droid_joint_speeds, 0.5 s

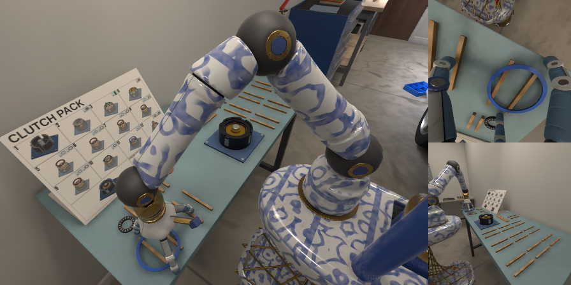R joints -28 39 29 101 -27 51 -15, 365 335 19, -1 -10 -100, 7 99 -10, 142, tips 0 -88 143, 76 43 143, -76 44 144. Torso joints 521. Base. Camera 117 472 604, 42 -59 -69, -82 -58 0

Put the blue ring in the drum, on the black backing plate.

[0.00, 0.00, 0.00, 0.00, 0.00, 0.00, 0.00, 0.15, 0.000, 0.000, 0.000, -0.049, -0.028, 0.014, 0.049, -0.029, 0.014, 0.000, 0.000, 0.000, 0.000]
